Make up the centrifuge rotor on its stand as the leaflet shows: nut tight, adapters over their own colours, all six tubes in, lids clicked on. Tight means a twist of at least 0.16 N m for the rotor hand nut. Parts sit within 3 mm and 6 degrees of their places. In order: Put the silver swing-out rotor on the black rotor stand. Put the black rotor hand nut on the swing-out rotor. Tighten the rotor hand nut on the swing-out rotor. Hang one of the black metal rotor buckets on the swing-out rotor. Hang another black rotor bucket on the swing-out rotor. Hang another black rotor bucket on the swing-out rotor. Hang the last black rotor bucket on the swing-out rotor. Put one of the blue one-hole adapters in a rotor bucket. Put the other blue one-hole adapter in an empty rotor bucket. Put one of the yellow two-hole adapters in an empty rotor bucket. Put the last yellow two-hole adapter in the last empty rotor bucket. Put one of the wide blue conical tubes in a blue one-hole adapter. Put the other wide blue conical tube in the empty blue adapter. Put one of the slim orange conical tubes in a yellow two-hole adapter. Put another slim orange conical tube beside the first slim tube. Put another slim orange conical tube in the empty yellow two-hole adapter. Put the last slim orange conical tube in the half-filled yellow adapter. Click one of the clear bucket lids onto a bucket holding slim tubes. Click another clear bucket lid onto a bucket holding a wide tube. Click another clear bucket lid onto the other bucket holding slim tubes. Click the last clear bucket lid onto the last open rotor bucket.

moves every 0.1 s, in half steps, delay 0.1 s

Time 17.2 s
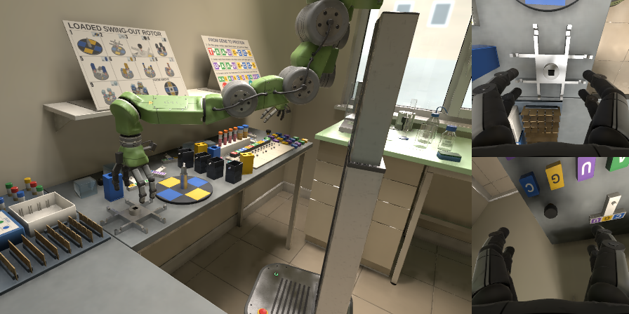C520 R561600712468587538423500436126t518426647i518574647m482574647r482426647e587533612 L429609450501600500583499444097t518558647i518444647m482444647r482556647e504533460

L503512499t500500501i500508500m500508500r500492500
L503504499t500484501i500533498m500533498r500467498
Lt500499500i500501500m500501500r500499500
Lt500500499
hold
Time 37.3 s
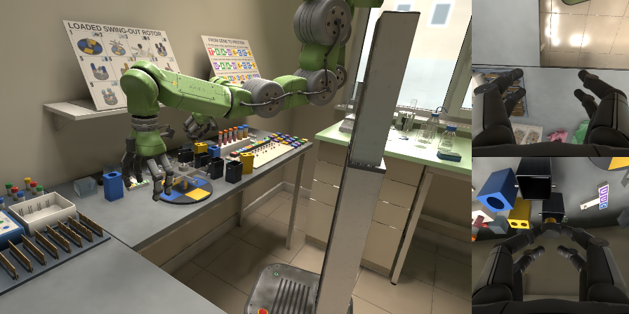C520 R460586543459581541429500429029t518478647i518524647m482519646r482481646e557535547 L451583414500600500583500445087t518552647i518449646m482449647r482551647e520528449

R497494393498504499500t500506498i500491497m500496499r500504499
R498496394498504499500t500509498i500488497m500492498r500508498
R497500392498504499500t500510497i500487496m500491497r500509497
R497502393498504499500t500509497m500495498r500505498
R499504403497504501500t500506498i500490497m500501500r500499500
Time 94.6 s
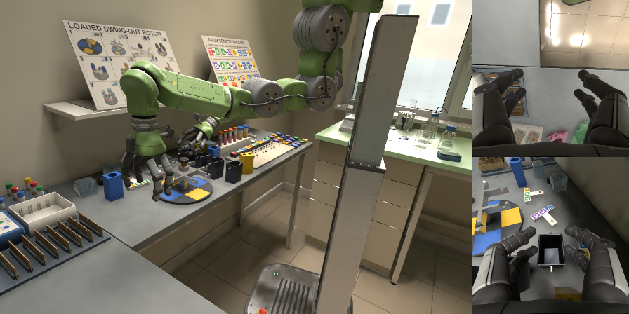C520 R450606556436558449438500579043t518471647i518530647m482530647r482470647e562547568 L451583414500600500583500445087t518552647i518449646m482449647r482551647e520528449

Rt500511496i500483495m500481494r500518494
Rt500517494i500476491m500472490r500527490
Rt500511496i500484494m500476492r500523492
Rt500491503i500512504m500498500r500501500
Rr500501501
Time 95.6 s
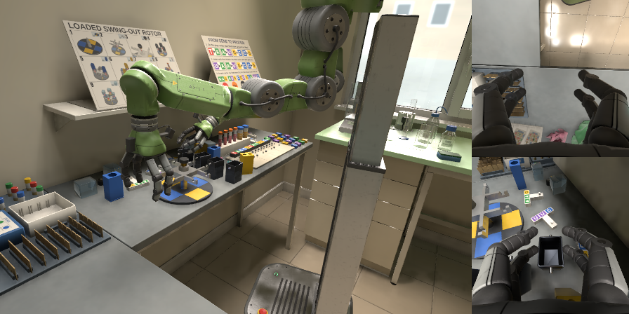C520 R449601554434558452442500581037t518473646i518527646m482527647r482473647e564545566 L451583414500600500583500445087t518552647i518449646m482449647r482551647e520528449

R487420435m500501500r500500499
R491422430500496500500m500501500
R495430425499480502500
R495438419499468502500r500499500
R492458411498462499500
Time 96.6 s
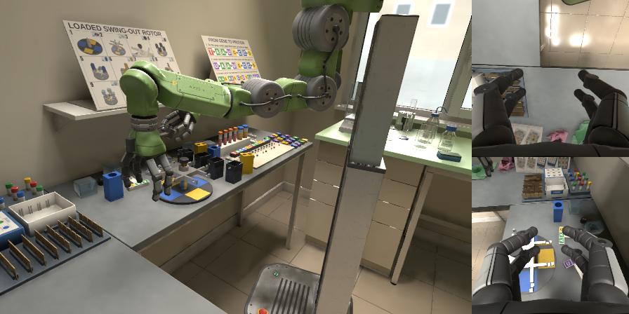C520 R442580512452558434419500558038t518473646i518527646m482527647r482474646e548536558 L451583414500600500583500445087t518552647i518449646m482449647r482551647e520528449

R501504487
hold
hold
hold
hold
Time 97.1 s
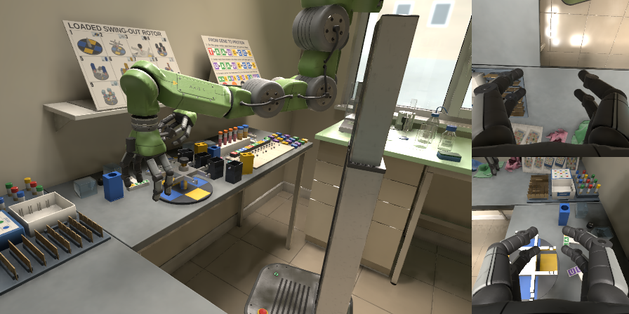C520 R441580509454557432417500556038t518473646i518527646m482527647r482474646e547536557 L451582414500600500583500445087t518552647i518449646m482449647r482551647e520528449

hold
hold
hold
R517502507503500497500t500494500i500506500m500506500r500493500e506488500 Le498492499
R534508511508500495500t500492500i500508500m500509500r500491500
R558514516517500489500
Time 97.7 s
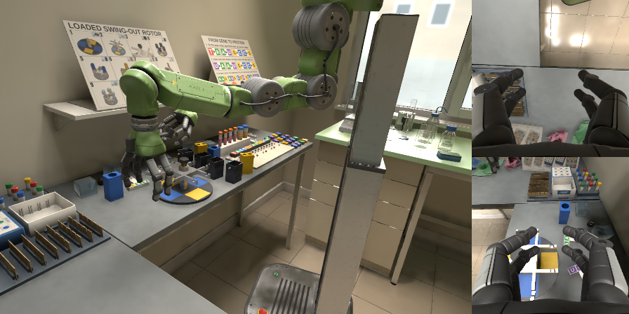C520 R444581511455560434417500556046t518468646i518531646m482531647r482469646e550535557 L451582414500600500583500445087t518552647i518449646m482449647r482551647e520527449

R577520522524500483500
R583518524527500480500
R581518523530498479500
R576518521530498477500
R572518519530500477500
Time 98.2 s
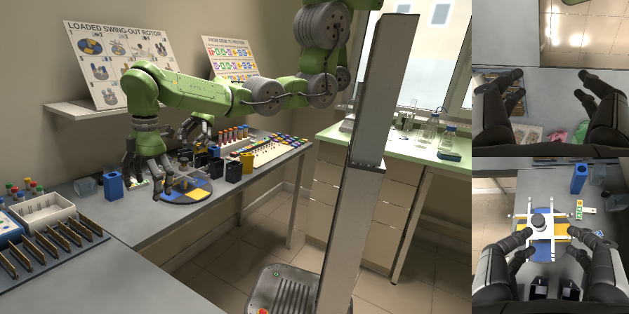C520 R465587517467581451417500556053t518465646i518534646m482535647r482465646e562533557 L451582414500600500583500445087t518552647i518449646m482449647r482551647e520527449

R572518519532500478500
R572518519531500480500e524494494
R574518520531498480500e522502494
R576518521530498477500e517510494 Le498498499
R577520522530500477500e517508494
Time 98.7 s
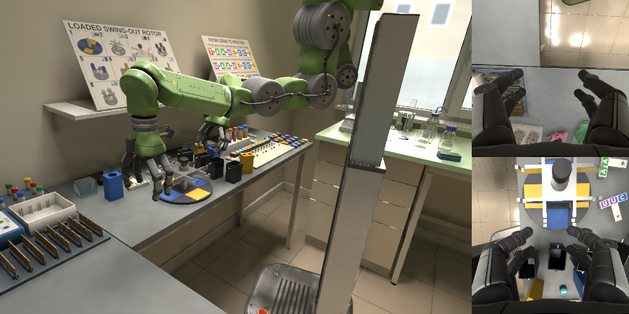C520 R485593522484596476417500556053t518465646i518534646m482535647r482465646e570533555 L451582414500600500583500445087t518552647i518449646m482449647r482551647e520527449

R579522522530500479500e521510495 Le498496499
R576522521527500480500e522512498 Le498496499
R570520519524500483500e522506500
R552514514515500489500e517502500
R533508509509500493500e510506502 Le500498500
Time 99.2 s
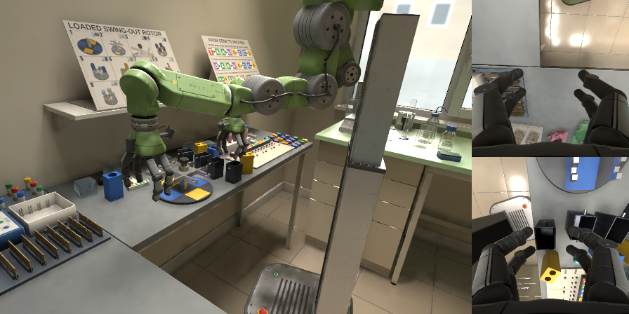C520 R503599528499600498417500556053t518465646i518534646m482535647r482465646e577535555 L451582414500600500583500445087t518552647i518449646m482449647r482551647e520526449

R517504505
hold
hold
hold
hold
R503510503t500502500i500497500m500497499r500503500e500492500 Le500490500
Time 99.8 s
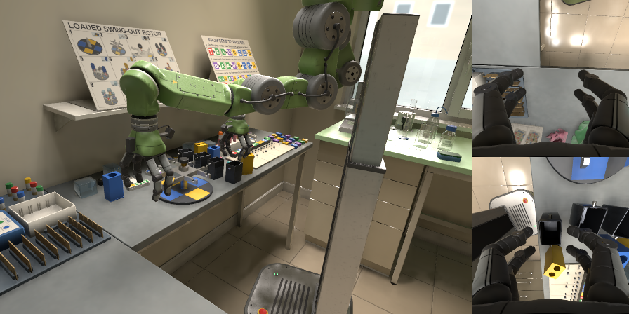C520 R505599528501600500417500556053t518465646i518534646m482535647r482465646e577535555 L451583414500600500583500445087t518552647i518449646m482449647r482551647e520526449

R504522506t500507499i500490498m500490498r500510498e502500501 Le500488500
R505534504t500502500i500496500m500496500r500504500
R505542504499502502500t500499501i500502501m500501501r500498501
R504534501r500495501
R502522501
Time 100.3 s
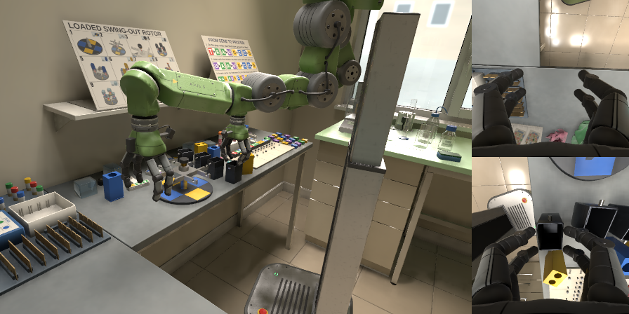C520 R505607529500600500418500557047t518467647i518531646m482531647r482468647e578538556 L451583414500600500583500445087t518552647i518449646m482449647r482551647e520524449

R502510501i500502500m500502500
hold
hold
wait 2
Rt500506500i500495500m500495500r500505500
hold
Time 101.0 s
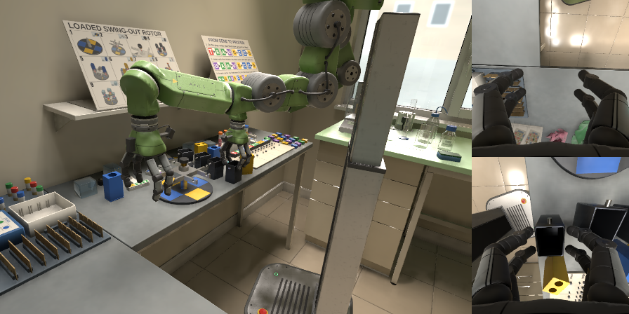C520 R505609529500600500418500557051t518466647i518534647m482534647r482466646e578538556 L451583414500600500583500445087t518552647i518449646m482449647r482551647e520524449

Rt500506500i500495500m500495500r500505500
Rt500501500i500495500m500495500r500505500
Rt500502499i500498499m500498499r500502499
Rt500511497i500486496m500486496r500513497
Rt500520493i500474491m500474491r500525491
Rt500525491i500466487m500466487r500533487
hold
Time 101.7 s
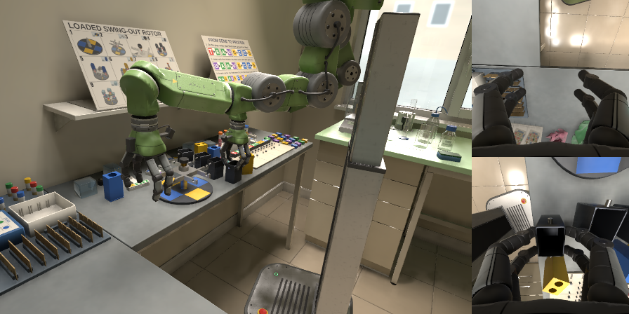C520 R505609529500600500418500557040t518473646i518529646m482528646r482472646e578538556 L451583414500600500583500445087t518552647i518449646m482449647r482551647e520524449

hold
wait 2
R502488501
R502474501
R502448501
R501420498e498478499
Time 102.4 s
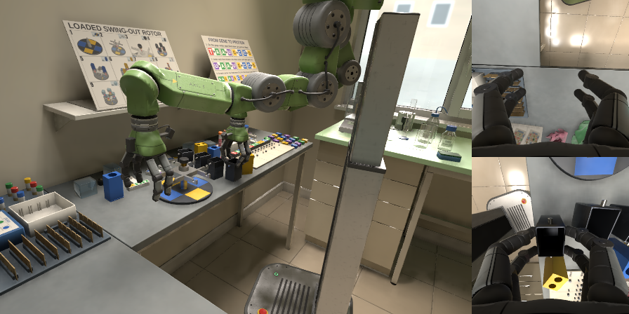C520 R505604529500600500418500557039t518473646i518529646m482528646r482472646e578536556 L451583414500600500583500445087t518552647i518449646m482449647r482551647e520524449

R494404487e486478492
R483406472e468480483
R467420453e446476473
R453444434e432474460
R445468421500498500500
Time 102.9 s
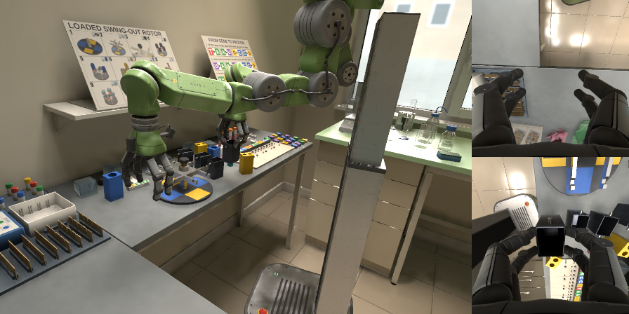C520 R498583519500600500418500557039t518473646i518529646m482528646r482472646e568530550 L451582414500600500583500445087t518552647i518449646m482449647r482551647e520524449

R443490415500498500500
R441502415
R441506415
R448506419
R453506428
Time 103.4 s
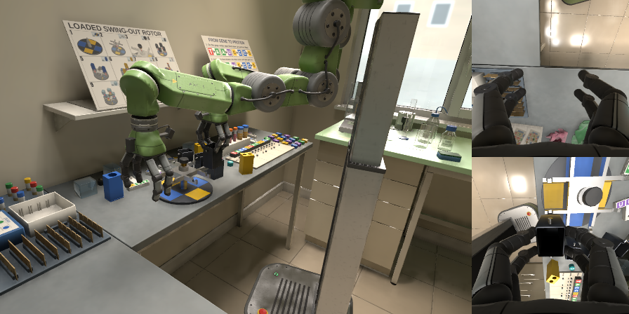C520 R482583496501600501417500556039t518473646i518529646m482528646r482472646e548523535 L451583414500600500583500445087t518552647i518449646m482449647r482551647e521524449

R465504446
R477502465
R489502483
hold
R502498501
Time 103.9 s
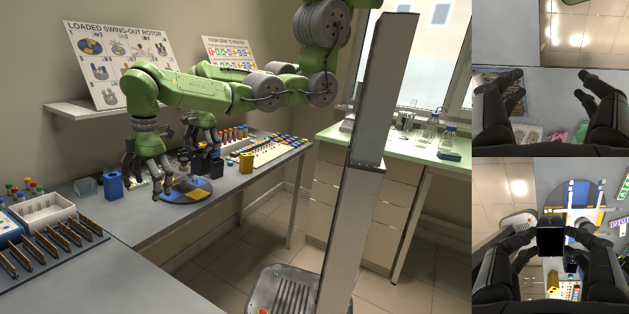C520 R476584487500600500417500556039t518473646i518529646m482528646r482472646e541520529 L451583414500600500583500445087t518552647i518449646m482449647r482551647e521524449

hold
hold
hold
hold
hold
hold
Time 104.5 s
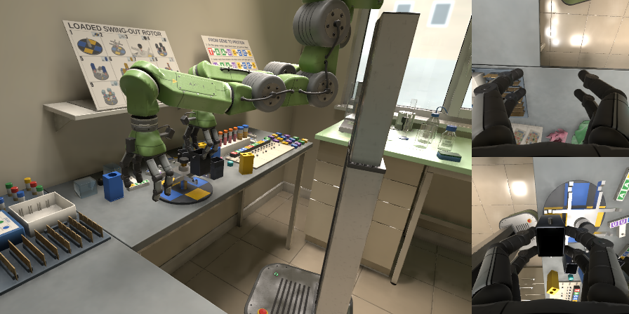C520 R475584487500600500417500556039t518473646i518529646m482528646r482472646e541520529 L451583414500600500583500445087t518552647i518449646m482449647r482551647e520524449

R504500501
R506504502
R506508502500498500500
R504510501
R504508501
R504508501
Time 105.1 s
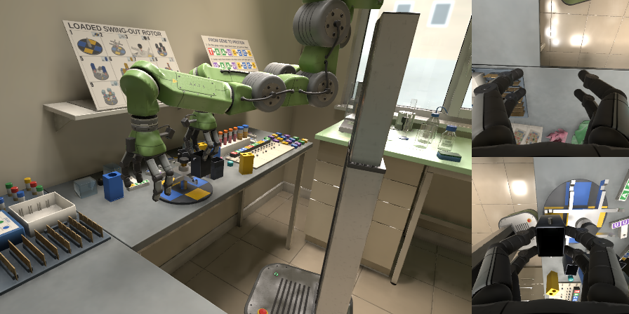C520 R476587487500600500417500555039t518473646i518529646m482528646r482472646e541521529 L451583414500600500583500445087t518552647i518449646m482449647r482551647e521524449

R504508501
R504508501
R502508501
R502508501
hold
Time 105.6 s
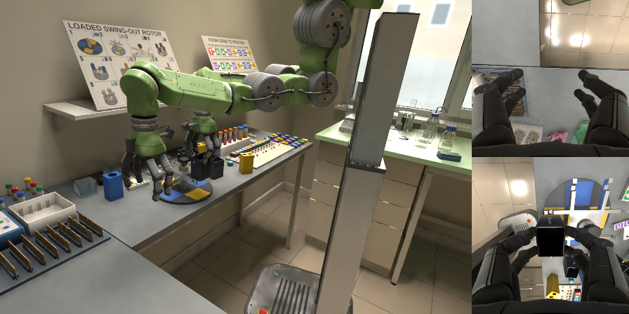C520 R476589487500600500417500556039t518473646i518529646m482528646r482472646e541522529 L451583414500600500583500445087t518552647i518449646m482449647r482551647e521524449

hold
hold
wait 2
R503510503
R503524503499500502500
R503542503
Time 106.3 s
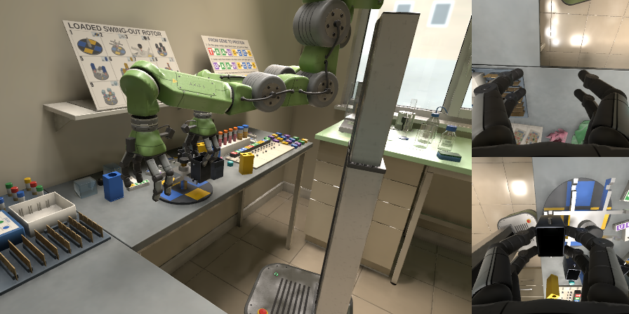C520 R476593487500600500417500556039t518473646i518529646m482528646r482472646e541524529 L451583414500600500583500445087t518552647i518449646m482449647r482551647e521524449

R504554501
R504554501
R504544501
R504530501
R504518501
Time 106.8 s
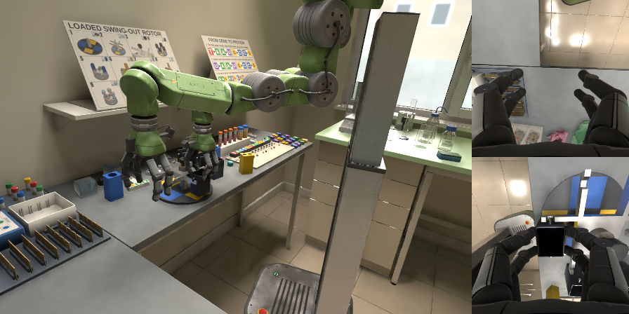C520 R476605488500600500417500555039t518473646i518529646m482528646r482472646e541528528 L451583414500600500583500445087t518552647i518449646m482449647r482551647e521524449

R504508501
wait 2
Rt500512496i500483495m500483495r500517495
Rt499500500i500499500m500499500r500501500
Rt500499500i500501500m500501500r500499500
Rt500499500i500501500m500501500r500499500
Rt500498500i500501500m500501500r500498500
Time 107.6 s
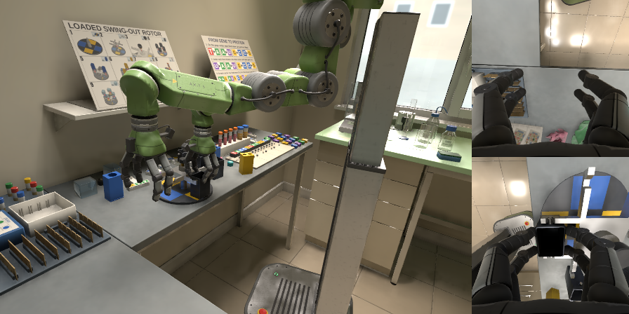C520 R476606487499600500417500556044t518471646i518531646m482531646r482470646e541528528 L451583414500600500583500445087t518552647i518449646m482449647r482551647e520524449

Rt500498500i500502500m500502500r500498500
Rt500496500i500503500m500503500r500497500
R502498501t500498500
Ri500501500
Rm500502500
Rm500502500
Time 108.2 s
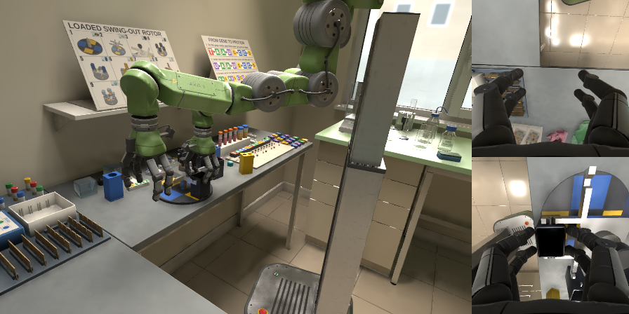C520 R476607487499600500417500556049t518468646i518533646m482532646r482467646e540528528 L451583414500600500583500445087t518552647i518449646m482449647r482551647e520524449

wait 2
Rm500503500
R502490501i500501500
R502478501
R505456504t500499500m500501500
R505430508500502500500m500499500
R507420526500504500500r500499500
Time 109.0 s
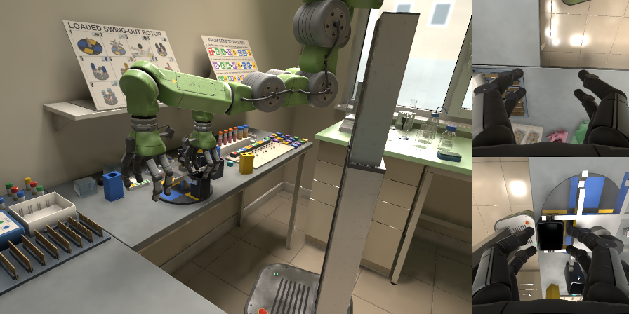C520 R476598488499600500417499556050t518467646i518533646m482535646r482467646e542526530 L451583414500600500583500445087t518552647i518449646m482449647r482551647e520524449

R513428550500506500500e518494531
R518454574501506498500
R521486590501506498500
R520514596501506498500
R520528596501506498500
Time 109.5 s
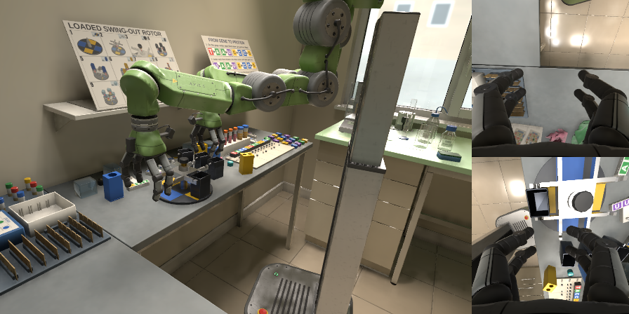C520 R480589507499600499420500560051t518467646i518533646m482534646r482467646e551528541 L451582414500600500583500445087t518552647i518449646m482449647r482551647e520524449

R521532594501506498500
R521532594502506501500
R520530587502506501500
R517524573
R514518557
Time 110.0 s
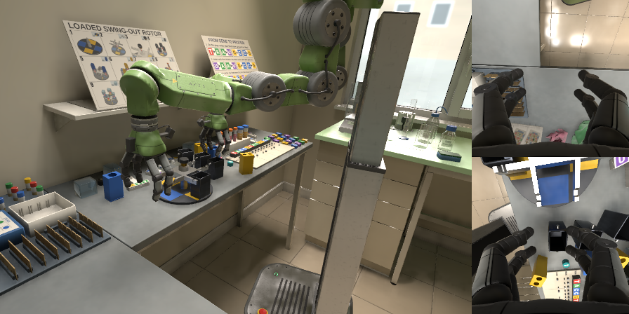C520 R485597531499600499423500564051t518467646i518533646m482534646r482467646e560534552 L451582414500600500583500445087t518552647i518449646m482449647r482551647e520524449

R511514539501502498500e510514513
R505506519
R503502508
hold
hold
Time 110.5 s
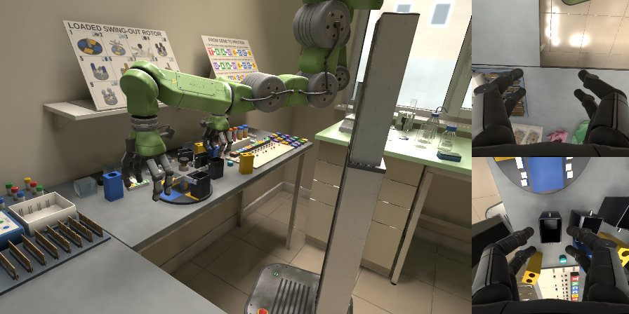C520 R486599536500600500424500565051t518467646i518533646m482534646r482467646e561536554 L451583414500600500583500445087t518552647i518449646m482449647r482551647e520524449

hold
hold
R502508501501500503500
R500520500
R501534498
R501538498
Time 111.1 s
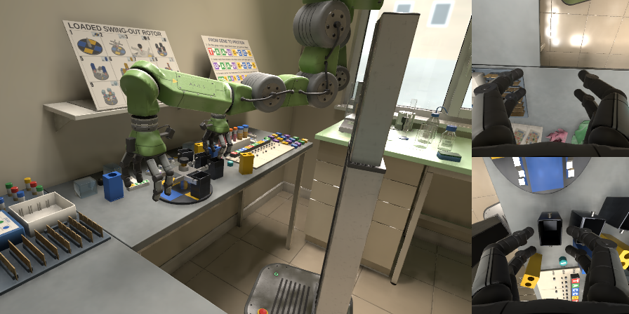C520 R486603536499600500424499565051t518467646i518533646m482534646r482467646e561537553 L451583414500600500583500445087t518552647i518449646m482449647r482551647e520524449

R502534501
R502520501
R504508501
hold
hold
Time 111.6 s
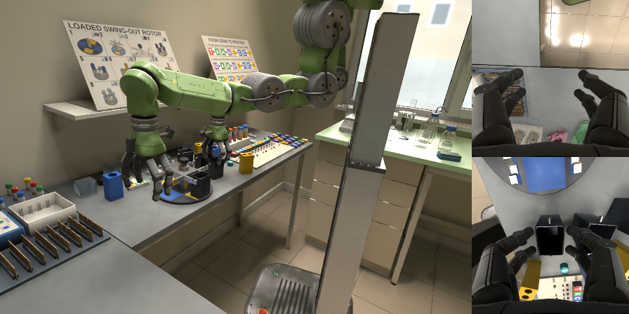C520 R486609536499600500424499565051t518467646i518533646m482534646r482467646e561539553 L451583414500600500583500445087t518552647i518449646m482449647r482551647e520524449

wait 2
Rt500505500i500496500m500496500r500504500
hold
Ri500496500m500496500
Ri500496500m500496500r500504500
Rt500499500i500501500m500500501
Rt501500500i500499500r500499500
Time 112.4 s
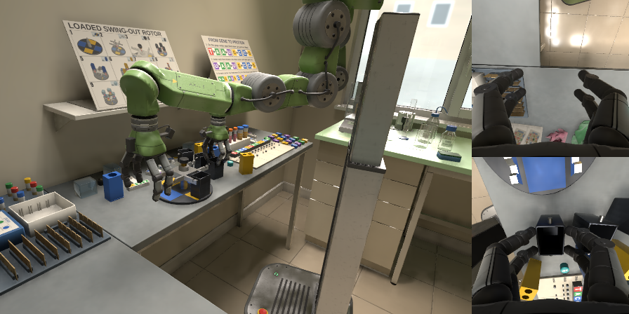C520 R486609536499600500424499565044t518470647i518530646m482530646r482470646e561539553 L451583414500600500583500445087t518552647i518449646m482449647r482551647e520524449

Rt500509498i500488497m500488497r500511498
Rt500518495i500474492m500474492r500524493
Rt500524492i500466488m500466487r500533488
Ri500468488m500468488
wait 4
R502490501500496500500
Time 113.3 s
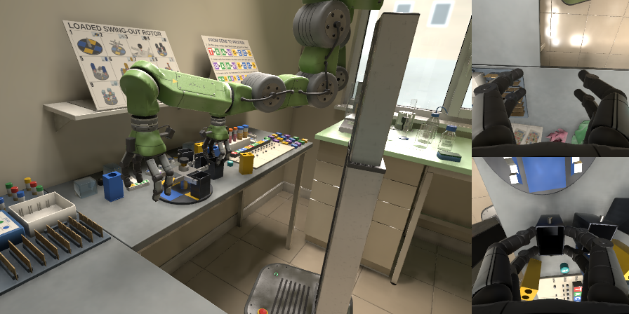C520 R486609536499600500424499565039t518472646i518528646m482528646r482472646e561539553 L451583414500600500583500445087t518552647i518449646m482449647r482551647e520524449

R502476501500488500500
R502458501500472500500
R502440501500452500500
R500432500500436500500
R498434495500430500500
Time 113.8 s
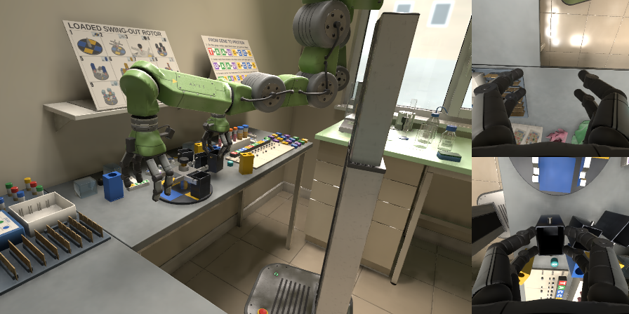C520 R485597535499600500407499536039t519472646i518528646m482528646r482472646e561536553 L451583414500600500583500445087t518552647i518449646m482449647r482551647e520524449

R494440489500428500500
R487444484500426500500
R483454476501426498500
R478462468501428498500
R472474461500430500500
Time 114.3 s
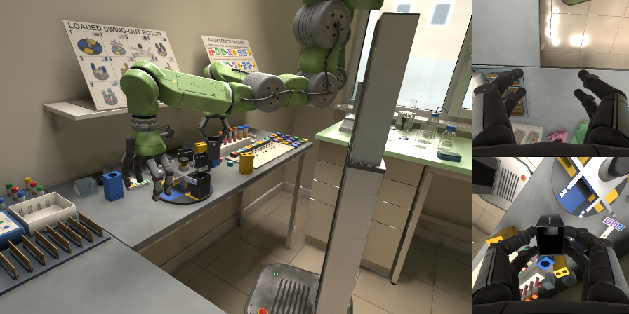C520 R481584530500600500405500469039t519472646i518528646m482528646r482472646e555531550 L451583414500600500583500445087t518552647i518449646m482449647r482551647e520524449

R468486455500428500500
R469496453500432500500
R470502456499440502500
R473504464499454502500
R482502474499470502500
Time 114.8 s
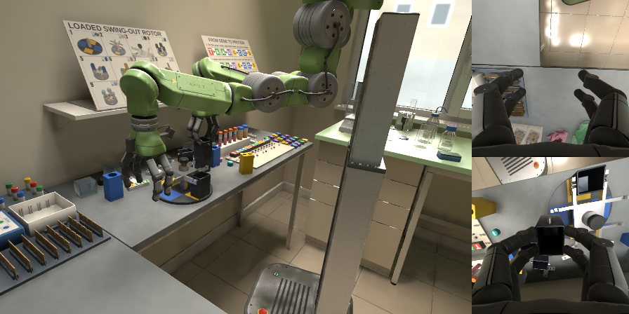C520 R472583518500600500438500422039t519472646i518528646m482528646r482473646e544529544 L451583414500600500583500445087t518552647i518449646m482449647r482551647e520524449

R492500486499482502500
R500500496
hold
hold
hold
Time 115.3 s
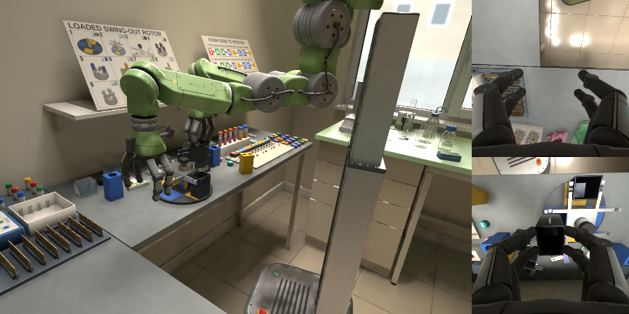C520 R471584516500600500444500417039t519472646i518528646m482528646r482472646e543529543 L451582414500600500583500445087t518552647i518449646m482449647r482551647e521524449

hold
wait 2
R504500501
R503504503
R501508503500502500500
R501508503
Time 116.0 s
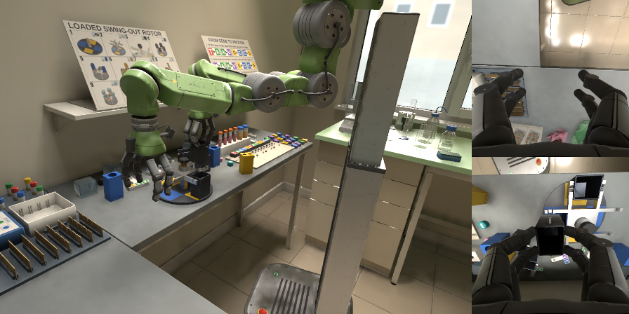C520 R471585516500600500444500417039t519472646i518528646m482528646r482473646e543530543 L451583414500600500583500445087t518552647i518449646m482449647r482551647e521524449

R502508501
R504510501
R504510501
R504510501
hold
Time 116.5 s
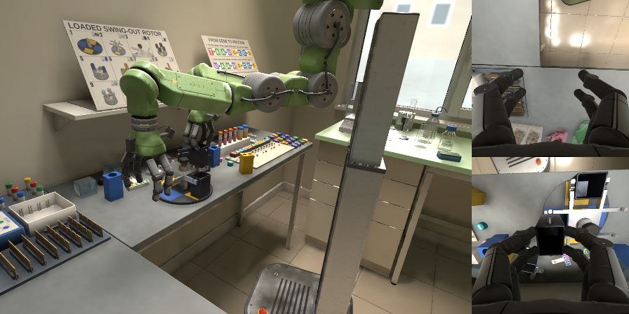C520 R470588516500600500443500418039t519472646i518528646m482528646r482472646e543531543 L451583414500600500583500445087t518552647i518449646m482449647r482551647e520524449

hold
hold
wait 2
R502510501
R502524501
R504544501
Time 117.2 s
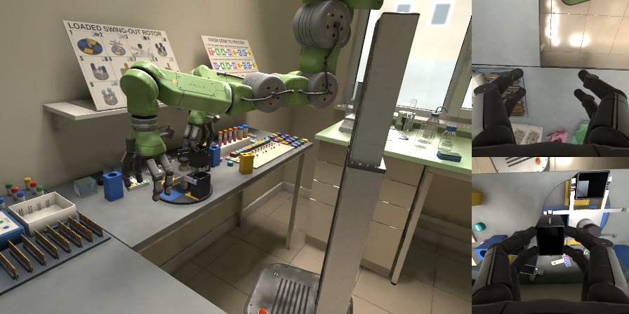C520 R470591516500600500443500418039t519472646i518528646m482528646r482472646e543532543 L451583414500600500583500445087t518552647i518449646m482449647r482551647e520524449

R504556500500500500500
R504554501
R502542501
R502530501
R502518501
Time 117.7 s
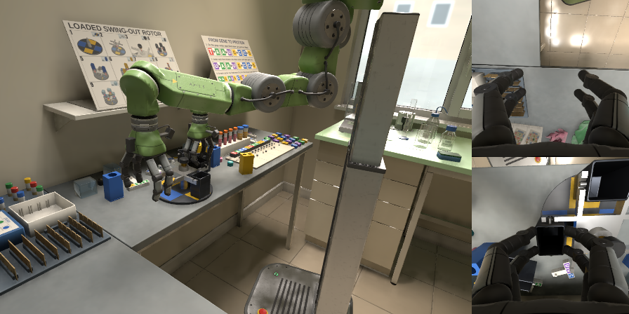C520 R470604516500600500443500418039t519472646i518528646m482528646r482473646e543536543 L451583414500600500583500445087t518552647i518449646m482449647r482551647e521524449

R504508501
hold
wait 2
Rt500512497i500483496m500484496r500517495
Rt500499500i500499500m500499500r500501500
Ri500501500m500501500r500499500
